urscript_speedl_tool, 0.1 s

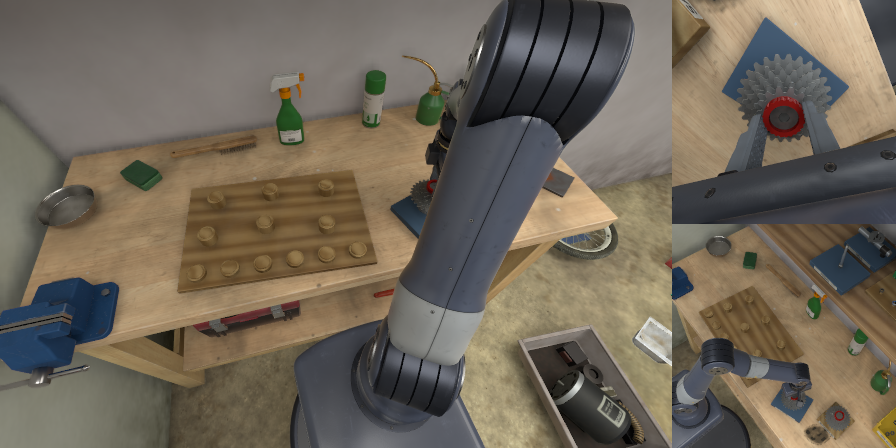R 245 551 504, 1 100 1, -6 1 -100, 40. Camera 668, 0 82 57, 100 0 0

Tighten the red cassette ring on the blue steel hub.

speedl(in_tool([-0.006, -0.008, 0.000, -0.01, 0.01, 1.96]), a=5)
rq_move(187)
